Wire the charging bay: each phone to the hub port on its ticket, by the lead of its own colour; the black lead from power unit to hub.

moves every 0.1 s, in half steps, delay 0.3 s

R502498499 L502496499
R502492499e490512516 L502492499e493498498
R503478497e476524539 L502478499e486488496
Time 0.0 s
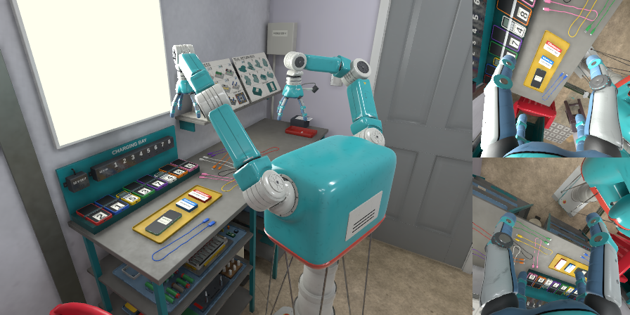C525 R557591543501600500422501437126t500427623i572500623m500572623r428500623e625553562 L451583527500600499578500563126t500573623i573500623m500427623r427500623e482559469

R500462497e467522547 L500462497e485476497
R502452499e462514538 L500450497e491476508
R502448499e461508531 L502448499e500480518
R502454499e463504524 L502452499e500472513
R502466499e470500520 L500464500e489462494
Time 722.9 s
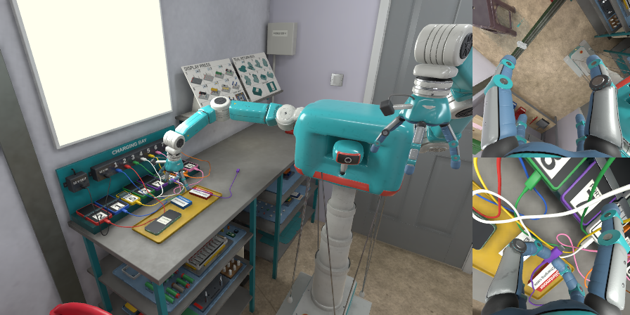C525 R426667536486599509554500584007t500490611i590500613m500510611r415500618e480595583 L591567385500600500416500554126t500573623i573500623m500427623r427500623e641546428

Rr496500497
hold
Rr496500497
Rr496500497
Rr496500497
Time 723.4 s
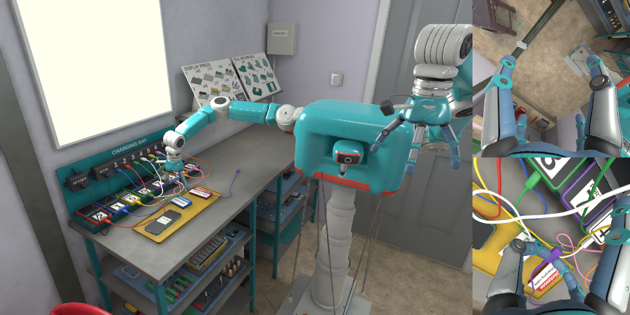C525 R426667536486599509554500584007t500490611i598500607m500510611r414500617e480595583 L591567385500600500416500554126t500573623i573500623m500427623r427500623e641546428

Rr496500497
hold
hold
hold
Rr496500497
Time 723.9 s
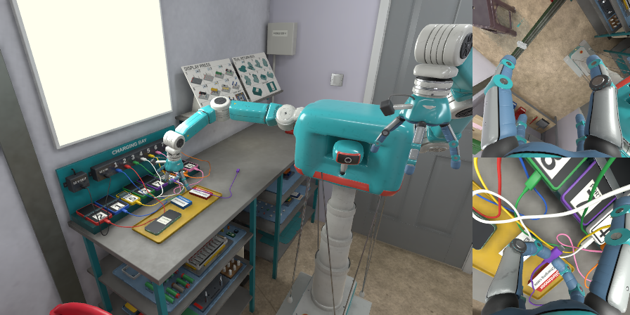C525 R426667536486599509554500584007t500490611i598500607m500510611r411500615e480595583 L591567385500600500416500554126t500573623i573500623m500427623r427500623e641546428

hold
Rr496500497
Rr496500496
Rr496500496
hold
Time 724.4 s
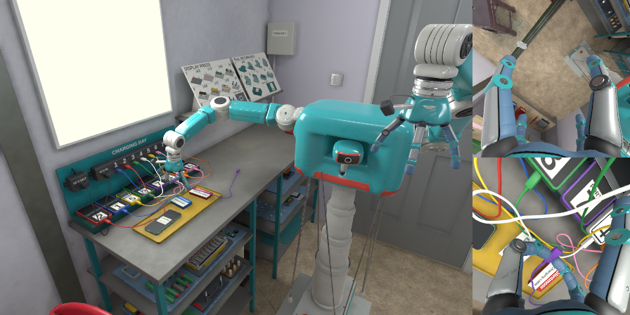C525 R426667536486599509554500584007t500490611i598500607m500510611r408500612e480595583 L591567385500600500416500554126t500573623i573500623m500427623r427500623e641546428

Rr497500497
hold
hold
R491500508502502499500r499500499
R479502513505502496500
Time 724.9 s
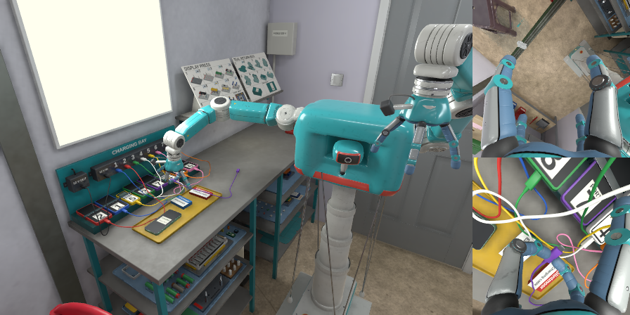C525 R426667536486599509554500584007t500490611i598500607m500510611r403500608e480595582 L591567385500600500416500554126t500573623i573500623m500427623r427500623e641546428

R469506516506504495500
R467512517506504495500
R475520514
R482526507
R488528505501500502500
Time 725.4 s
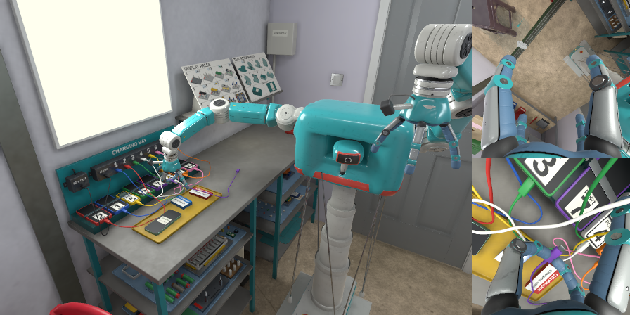C525 R421668539489599512556496583007t500490611i598500607m500510611r402500606e479597579 L591567385500600500416500554126t500573623i573500623m500427623r427500623e641546428

R491528502
R493524501
R497520500
R498514501
R498510501
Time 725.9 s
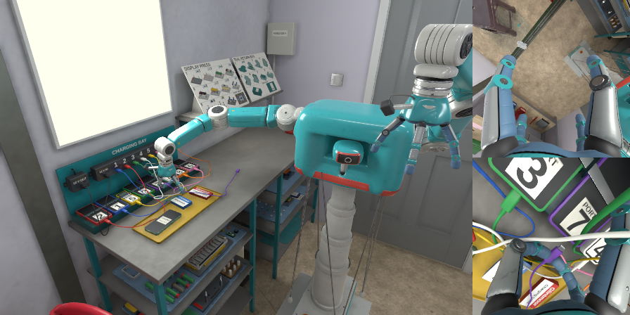C525 R416675540490598514556493582007t500490611i598500607m500510611r402500606e478604574 L591567385500600500416500554126t500573623i573500623m500427623r427500623e641546428

R498504501
hold
hold
hold
hold
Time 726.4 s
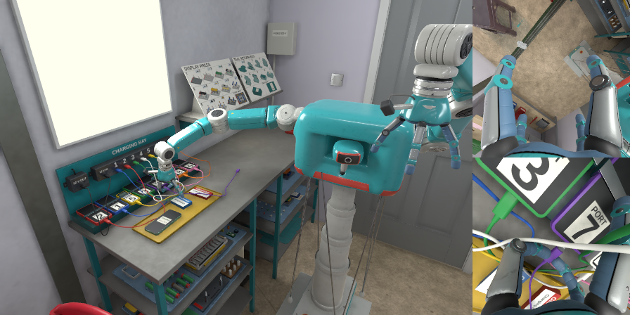C525 R415680540490598514556494582007t500490611i598500607m500510611r402500606e478606572 L591567385500600500416500554126t500573623i573500623m500427623r427500623e641546428

hold
R500498503499500498500
R497496505
R494496508
R494496508
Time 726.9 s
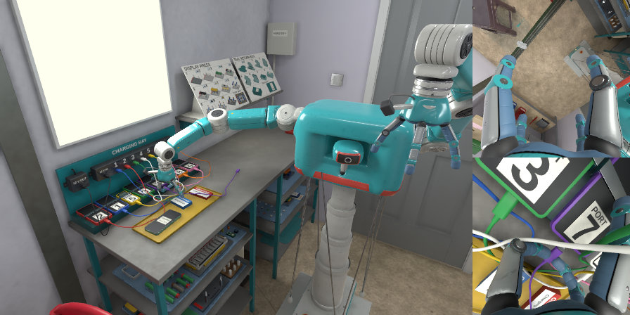C525 R415680540490598514556494582007t500490611i598500607m500510611r402500606e478606572 L591567385500600500416500554126t500573623i573500623m500427623r427500623e641546428

R495496504498498501500
R495494504
hold
hold
hold
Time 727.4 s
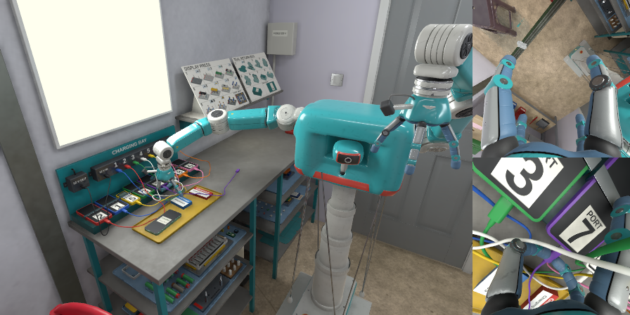C525 R414680541491599513556494583007t500490611i598500607m500510611r402500606e478607571 L592568385500600500416500554126t500573623i573500623m500427623r427500623e641546428

hold
hold
R503498503
R506498500
R510498497
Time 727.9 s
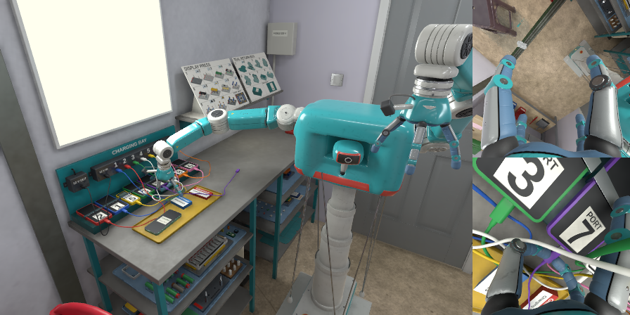C525 R414679541490599513555494583007t500490611i598500607m500510611r402500606e478607571 L592568385500600500416500554126t500573623i573500623m500427623r427500623e641546428

R512498495
hold
R503500500
hold
hold
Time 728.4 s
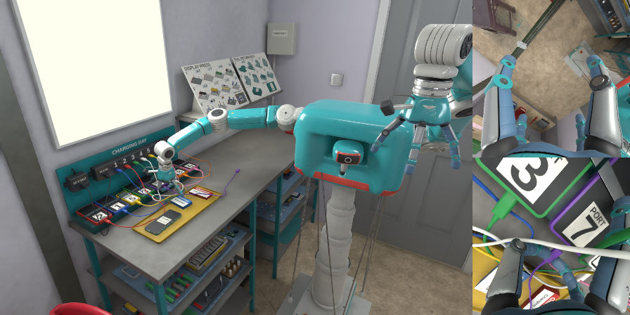C525 R415679541490599513555494583007t500490611i598500607m500510611r402500606e478606573 L592567385500600500416500554126t500573623i573500623m500427623r427500623e641546428

hold
hold
hold
hold
R500496503
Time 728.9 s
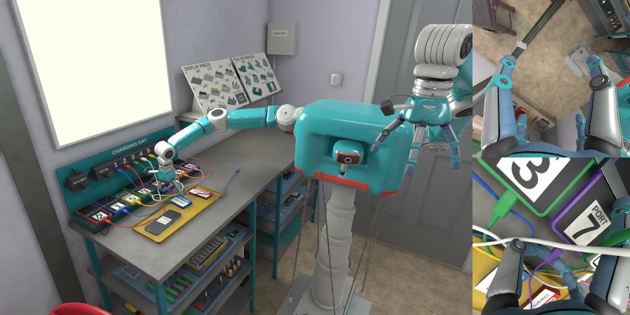C525 R416680540490599513555494583007t500490611i598500607m500510611r402500606e478606573 L592567385500600500416500554126t500573623i573500623m500427623r427500623e641546428

hold
hold
hold
hold
hold
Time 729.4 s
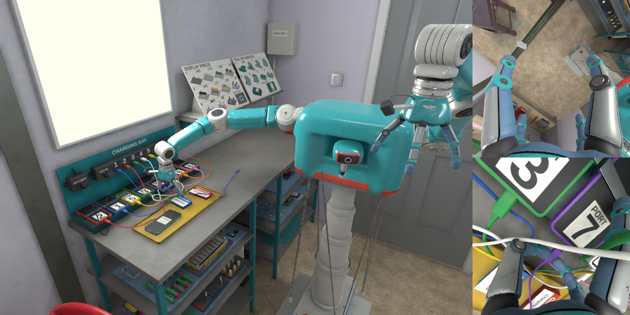C525 R416680541490599513555494583007t500490611i598500607m500510611r402500606e478606573 L591567385500600500416500554126t500573623i573500623m500427623r427500623e641546428

R501498502506502495500
R498500501513502491500
R494498502512502492500
R494496505507502496500
R494496508
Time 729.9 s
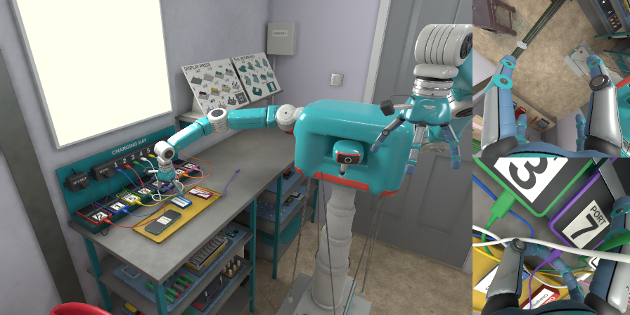C525 R416680541492599515556492583007t500490611i598500607m500510611r402500606e478607571 L592567386500600500416500554126t500573623i573500623m500427623r427500623e641546428

R495494507
hold
hold
hold
Rt500504497i498500502m500489493r502500502
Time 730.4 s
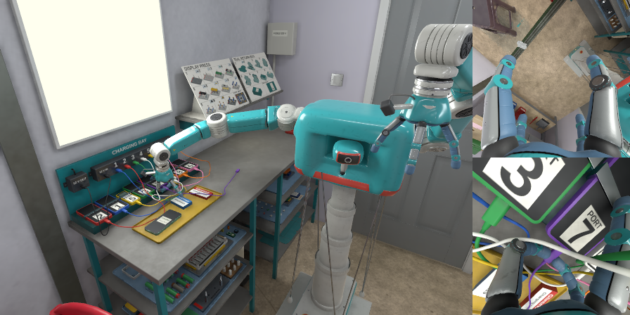C525 R414680542496598521556485581007t500490611i598500607m500510611r402500606e477609565 L592567385500600500416500554126t500573623i573500623m500427623r427500623e641546428

Rt500514488i497500503m500479481r504500503
Rt500522478i495500504m500470464r505500505
Rt500524473i495500504m500469457r505500504
Ri495500504r505500504
R498496504t500524473i495500504m500468457r505500504
R497494505i495500504r505500504
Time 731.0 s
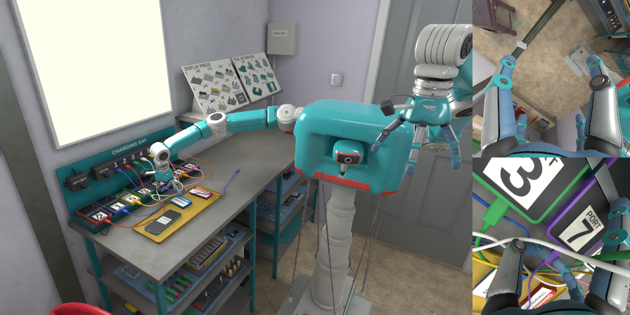C525 R414680542496598521556485581007t500490611i595500609m500510611r405500609e477609565 L592568385500600500416500554126t500573623i573500623m500427623r427500623e641546428

R495492507i494500504m500467456r506500504
R492492509
R489492512t500524472i494500504m500467455r506500504
R486492515501500502500t500525471m500467454r506500503
R483494517
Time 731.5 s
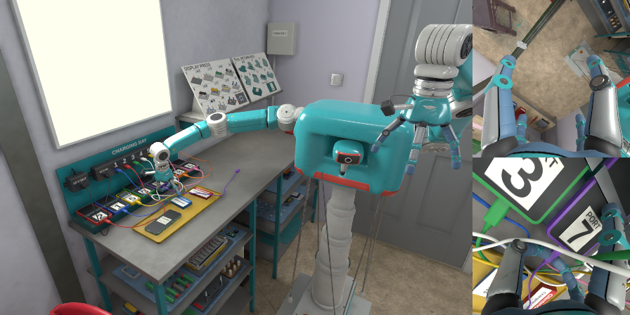C525 R414679542496598521556485581006t500491612i589500614m500510612r412500615e477609564 L592568385500600500416500554126t500573623i573500623m500427623r427500623e641546428

R482494518i494500503m500467453r506500503
R481494521i494500503m500466452r505500502
Ri494500503r504500502
hold
Rt500525470i497500502m500466450
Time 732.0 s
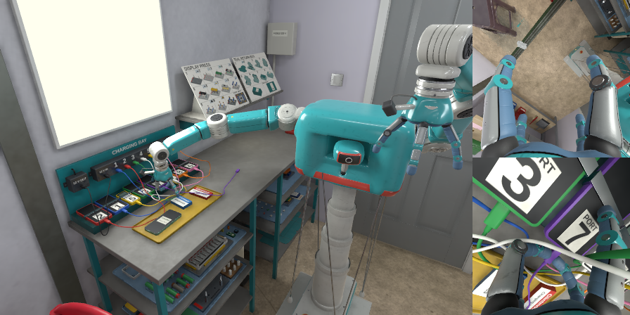C525 R413679542495598522556485581006t500491612i584500617m500511613r420500619e477609563 L592568385500600500416499554126t500573623i573500623m500427623r427500623e641546428

hold
Rt500525471m500466451
R490498513t500519480i501500500m500471464r498500499
R494498511t500503493i505500497m500489486r491500496
R498498507t500491498i510500494m500506496r484500490
R500498503t500489499i510500493m500509497r489500493
R503496500499500498500t500489501i511500493m500510500r490500493
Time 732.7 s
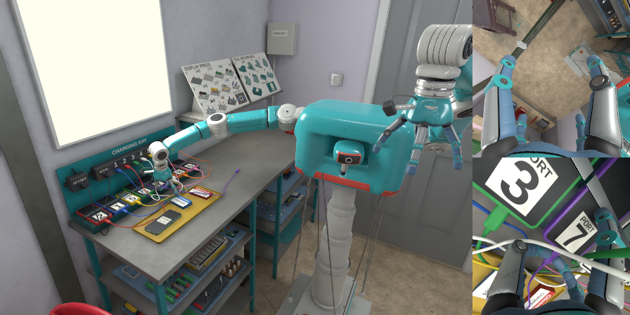C525 R412678542495597522556485581006t500491612i582500618m500511614r423500621e477609563 L592568385500600500416500554126t500573623i573500623m500427623r427500623e641546428

R506490495t500495501i509500493m500506501r493500494
R509478498497500500500t500499500i505500496m500502501
R511468498496500501500t500501500
R521460497491500505500
R535452491488502508500i501500499
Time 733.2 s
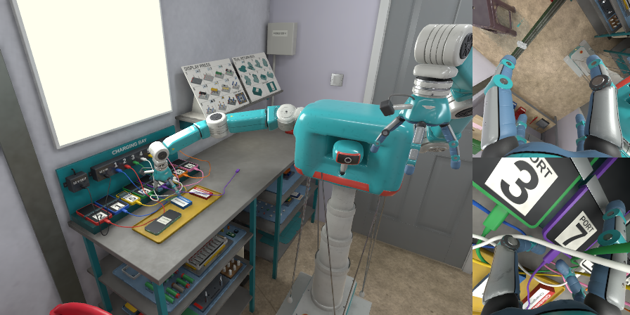C525 R412678542495597522556484581026t500480611i594500610m500519611r406500611e477608564 L591568385500600500416500554126t500573623i573500623m500427623r427500623e641546428

R555452487488508505500
R572458480487512500500
R584466478487518498500
R591472480489526496500
R598478495490538498500
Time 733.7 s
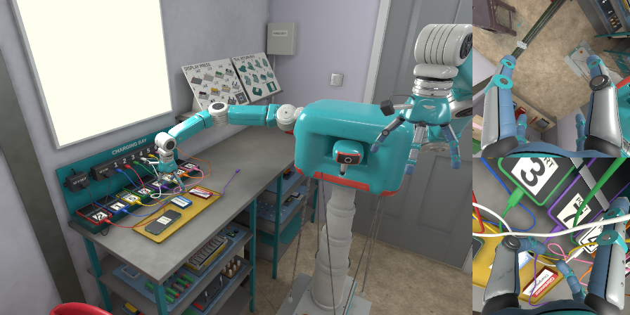C525 R420668540491598515559494581025t500481611i595500609m500520611r404500608e479598578 L592567386500600500416500554126t500573623i573500623m500427623r427500623e641546428

R602486515492550497500
R604492532493562495500
R606494543493572495500
R608494549493576498500
R608494552494576500500
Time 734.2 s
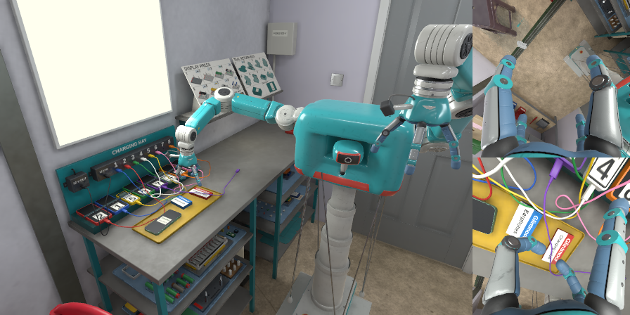C525 R446661537495600507580500560025t500481611i595500609m500519611r404500608e485584591 L592568385500600500416500554126t500573623i573500623m500427623r427500623e641546428

R603498549496572498500e555432524
R593504544496566498500
R570508532496550498500
R546510523497534500500
R523506512499518498500
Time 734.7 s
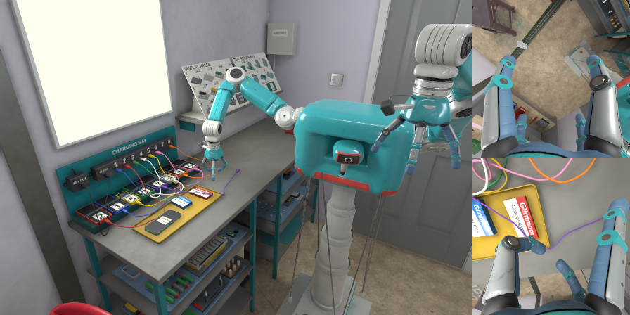C525 R475660550499600503600501495025t500481611i595500609m500519611r404500608e500563600 L592567385500600500416500554126t500573623i573500623m500427623r427500623e641546428

hold
R501498502500500500500
hold
hold
hold
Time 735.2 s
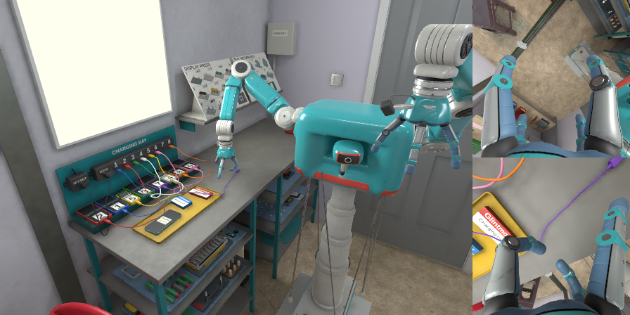C525 R486663555501600500594499467025t500481611i595500609m500519611r404500608e505557601 L592567385500600500416500554126t500573623i573500623m500427623r427500623e641546428

B492500499
B479500499
B466499504
B455498507
B447498507
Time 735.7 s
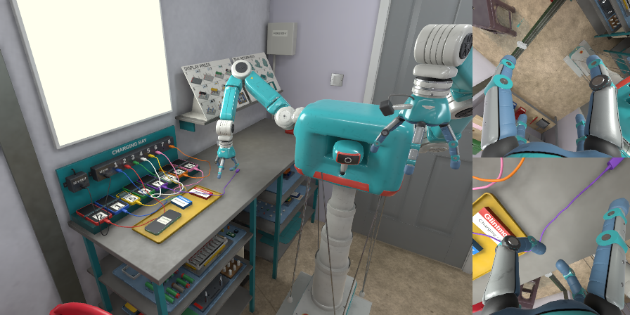C525 R487663557501600501594500467025t500481611i595500609m500519611r404500608e507557604 L590568386500600501416500555126t500573623i573500623m500427623r427500623e641546429

B444498505
B445498504
B451498503
B460498503
B472498502
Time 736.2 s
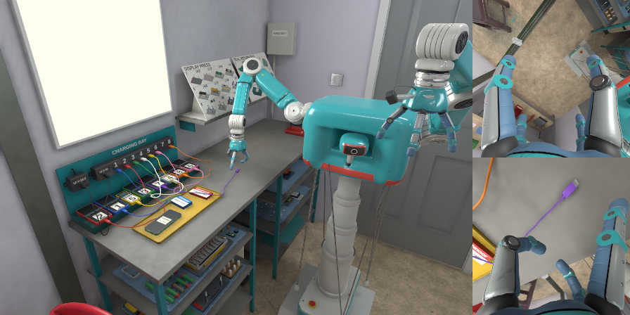C525 R501663579500600500594500467025t500481611i595500609m500519611r404500608e521557625 L605567408500600500417500555126t500573623i573500623m500427623r427500623e655546450

B487498500
hold
hold
hold
hold
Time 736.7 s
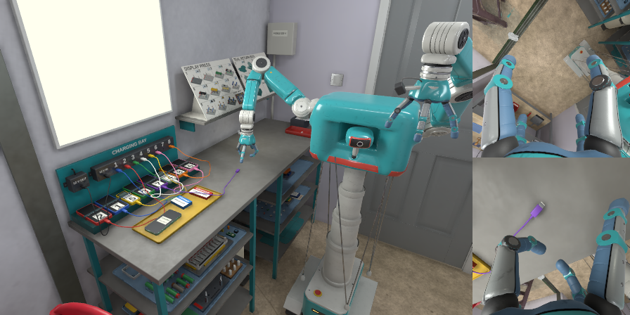C525 R512662594500600500594500467025t500481611i595500609m500519611r404500608e530557639 L617567424500600500416500555126t500573623i573500623m500427623r427500623e665546465

hold
R499498498
hold
hold
hold
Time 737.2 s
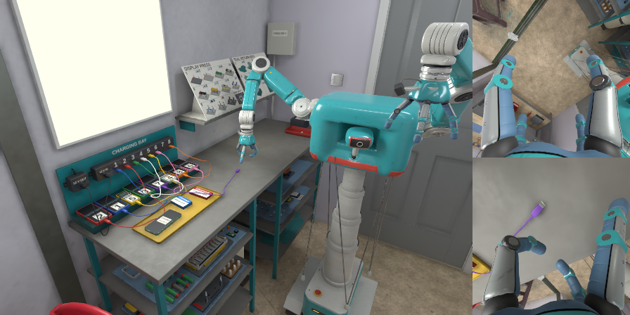C525 R511662593500600500594500467025t500481611i595500609m500519611r404500608e530557639 L616567423500600500416500555126t500573623i573500623m500427623r427500623e665546466

R488510508 B500500500
R471524515
R457538524500498500500
R451546529
R456540525
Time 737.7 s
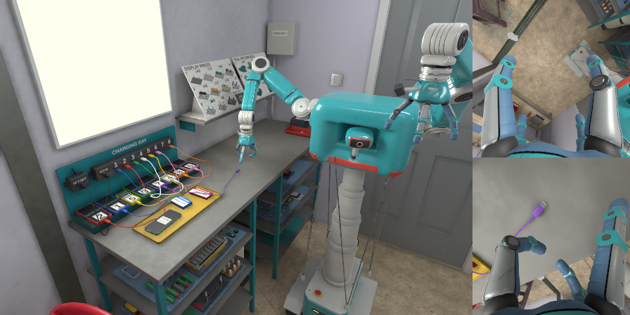C525 R510663593500600500594500467025t500481611i595500609m500519611r404500608e530557639 L616567423500600500416500555126t500573623i573500623m500427623r427500623e665546465

R466528519
R482514510
hold
hold
hold
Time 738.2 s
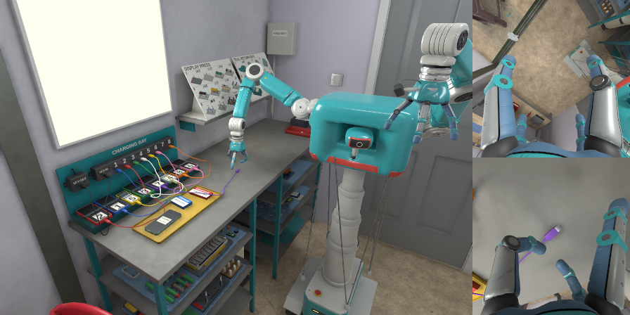C525 R499674599501600500595499468025t500481611i595500609m500519611r404500608e523565638 L616567423500600500416500555126t500573623i573500623m500427623r427500623e665546465

hold
R503516503498508501500t500499500m500501500
R504536505498516501500
R504546505500518500500
R504548505500516500500
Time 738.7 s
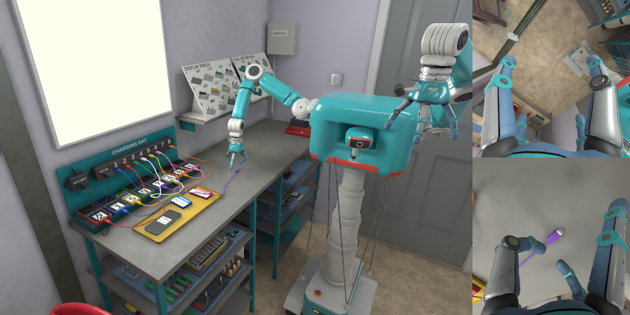C525 R498675599500600500595500468025t500481611i595500609m500519611r404500608e523565638 L616567423500600500416500555126t500573623i573500623m500427623r427500623e665546465

R504540505501510502500
R501526502
R501516502500502500500
R501510502
hold
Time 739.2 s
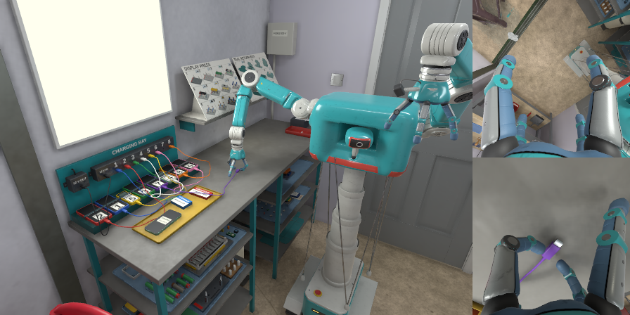C525 R499686600500600500590500456027t500480611i595500609m500520611r404500608e518573637 L616567423500600500416500555126t500573623i573500623m500427623r427500623e665546465

hold
Rt500499501m500501501
hold
Rt500504501m500497501
R500496500m500496501
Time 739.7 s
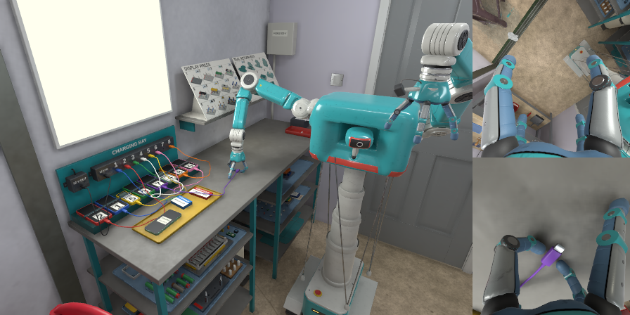C525 R499689600499600500589500455027t500480610i595500609m500520610r404500608e517576637 L616567423500600500416500555126t500573623i573500623m500427623r427500623e665546465

R500492500t500504501
Rt500504500m500495500
Rt500504500i501500499m500495500
R501496502t500505500m500495500
Rt500505500m500495500
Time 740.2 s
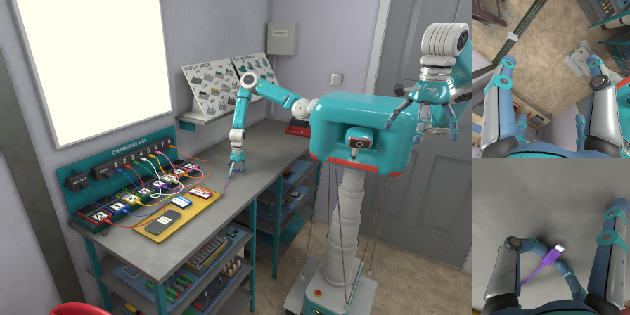C525 R499688600500600500589500455020t500483611i595500609m500517611r404500608e517575637 L616567423500600500416500555126t500573623i573500623m500427623r427500623e665546465

Rt500501499m500498499
Rt500502497i500500499m500494496r501500501
Rt500505495i497500502m500491493r503500503
Ri495500504m500490492r505500504
Rt500507496i495500504m500490493r505500504
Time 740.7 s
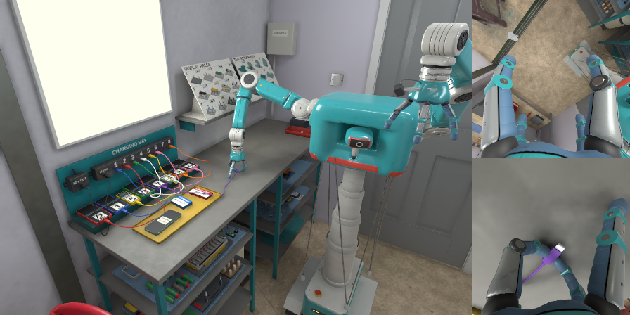C525 R499688600500600500589500455012t500488612i595500610m500513612r404500608e518575637 L616567423500600500416500555126t500573623i573500623m500427623r427500623e665546465

Ri496500503m500490494r505500504
Rr505500504
Ri497500502r506500504
hold
Ri497500502m500489493r506500504
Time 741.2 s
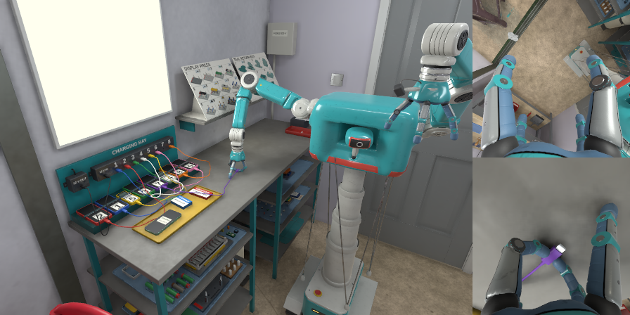C525 R499688600500600500589500455011t500488611i588500615m500512611r409500613e518575637 L616567423500600500416500555126t500573623i573500623m500427623r427500623e665546465

hold
hold
Ri496500502r506500504
hold
Ri495500503
Ri494500503
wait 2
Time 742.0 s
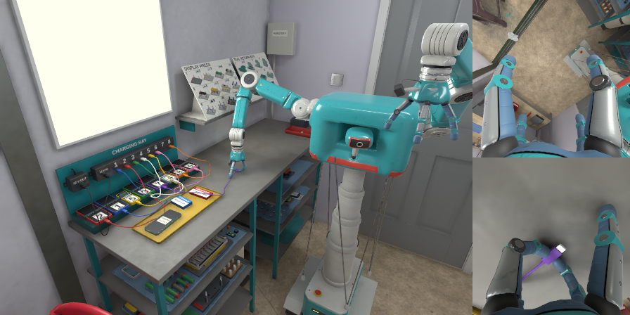C525 R499688600500600500589500455011t500488611i586500616m500512611r413500616e518575637 L616567423500600500416500555126t500573623i573500623m500427623r427500623e665546465

Ri494500503r506500503
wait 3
Rr506500503
hold
R501496502
R501486502500498500500
R500474503500494500500
R498462501502488499500i496500502r503500502
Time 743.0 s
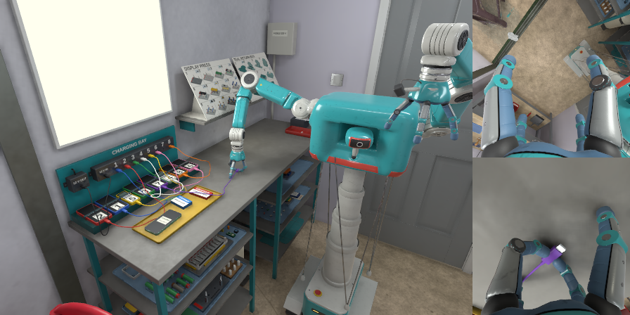C525 R499688600500600500589500455011t500488611i584500617m500512611r416500617e518575637 L616567423500600500416500555126t500573623i573500623m500427623r427500623e665546465

R497456503506474498500
R495456504509456498500i497500502r503500502
R494458505511442498500
R494458505514434498500
R492460507516428500500
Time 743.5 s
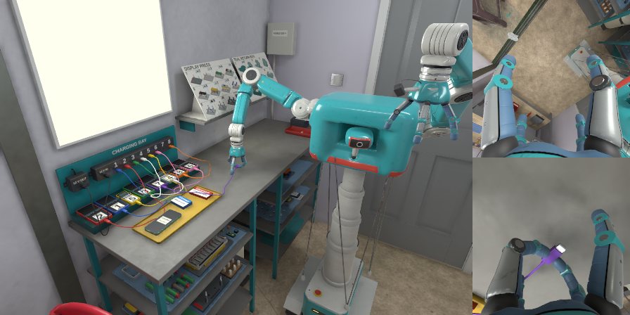C525 R498680601500600502594500465011t500488611i578500620m500512611r421500620e520569637 L616567423500600500416500555126t500573623i573500623m500427623r427500623e665546465

R492462507514428501500
R492460507514428504500
R492460507514428507500
R494462508512430508500e522476507
R495466507509434508500
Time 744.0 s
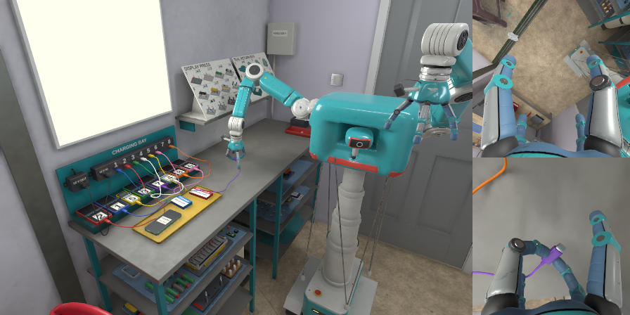C525 R496670602496599514596500527011t500488611i576500621m500512611r423500621e524564637 L616567423500600500416500555126t500573623i573500623m500427623r427500623e665546465

R495472504508448506500
R497478505505462506500
R497486503503478503500
R501494502501492502500
hold
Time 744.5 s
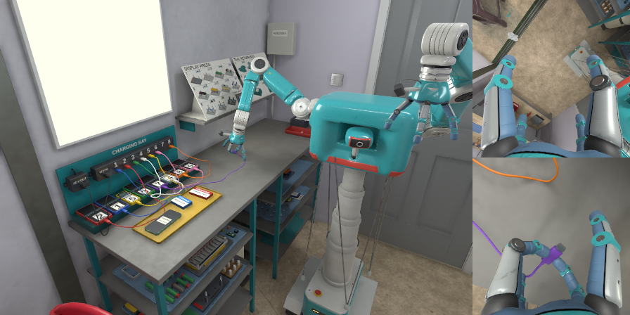C525 R494661604479596517563500578011t500488611i576500622m500512611r424500621e529557639 L616567423500600500416500555126t500573623i573500623m500427623r427500623e665546465

hold
hold
B505500500
B518500500
B532500500
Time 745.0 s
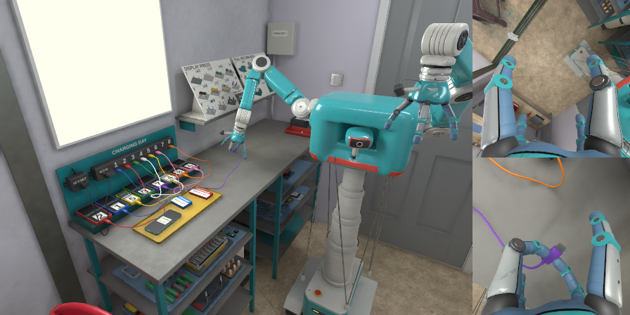C525 R494659604475596516555500584011t500488611i576500622m500512611r424500621e531555639 L616567423500600500416500555126t500573623i573500623m500427623r427500623e665546465

B539500500
B537500500
B527500500
R505496509 B513500501
hold
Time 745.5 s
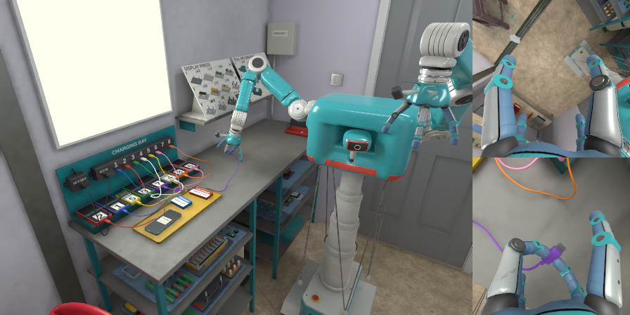C525 R487659593475596516555500584011t500488611i576500622m500512611r424500621e525555629 L609568412500600500416500555126t500573623i573500623m500427623r427500623e659546455

hold
hold
hold
hold
hold
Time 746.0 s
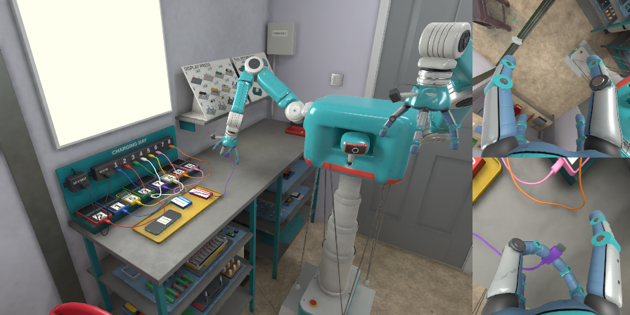C525 R483659588475596516555500584011t500488611i576500622m500512611r424500621e521555623 L606567407500600500416500555126t500573623i573500623m500427623r427500623e655545449

hold
hold
hold
hold
hold
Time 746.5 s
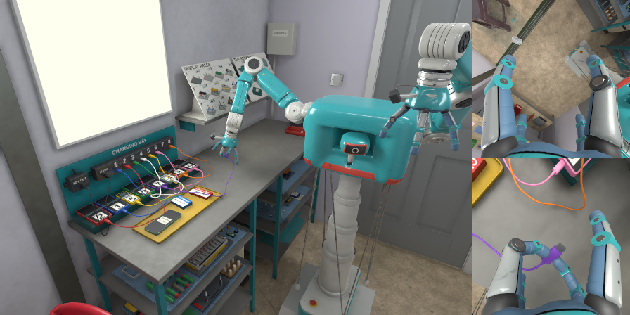C525 R483659588475596516555500584011t500488611i576500622m500512611r424500621e520555623 L605567407500600500416500555126t500573623i573500623m500427623r427500623e655546449

R491484487
R478472469
R458466451503500503500
R439466439505500509500
R421472442513500518500
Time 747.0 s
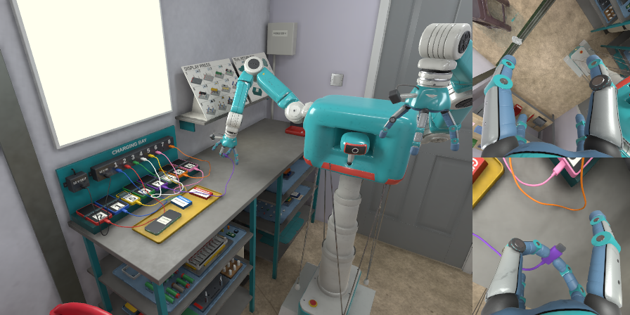C525 R482658587475595516555500584011t500488611i576500622m500512611r424500621e520555623 L605567407500600500416500555126t500573623i573500623m500427623r427500623e655546449

R404476453519500528500
R397470475527500540500
R391458496533500551500
R389452511535500557500
R392456522536500554500
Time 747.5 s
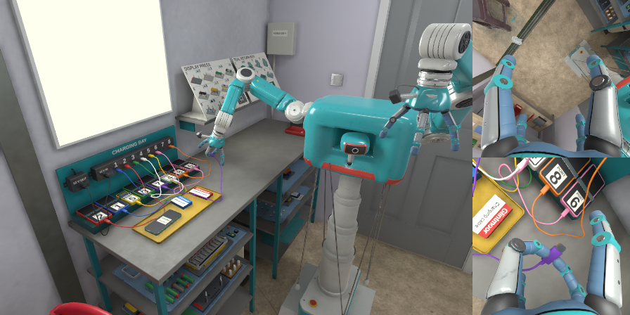C525 R463650572463590525555500584011t500488611i576500622m500512611r424500621e508570619 L605567407500600500416500555126t500573623i573500623m500427623r427500623e655546449

R397464531533500551500
R404472535529500546500
R411476537527498540500
R419480538526498536500
R438486529519498528500
